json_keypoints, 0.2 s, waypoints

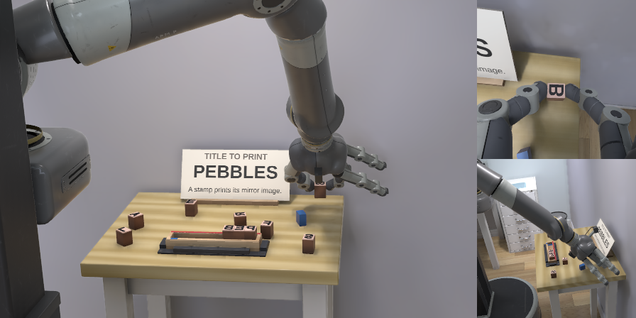R 663 -404 58, 69 1 -73, 5 -100 4, 20, tips 0 -23 176, 30 126 155, 0 20 178, -30 126 155. Camera -920 -499 587, 95 16 -29, 16 -99 -3
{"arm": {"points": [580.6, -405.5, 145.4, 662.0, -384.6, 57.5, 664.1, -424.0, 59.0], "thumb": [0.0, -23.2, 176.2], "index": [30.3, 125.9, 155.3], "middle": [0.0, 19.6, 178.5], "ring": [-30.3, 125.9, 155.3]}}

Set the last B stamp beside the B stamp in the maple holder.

{"arm": {"points": [558.0, -368.3, 166.9, 640.1, -369.9, 78.5, 636.9, -394.5, 79.5], "thumb": [0.0, -16.5, 173.9], "index": [30.3, 126.0, 155.2], "middle": [0.0, 6.8, 173.9], "ring": [-30.3, 126.0, 155.2]}}
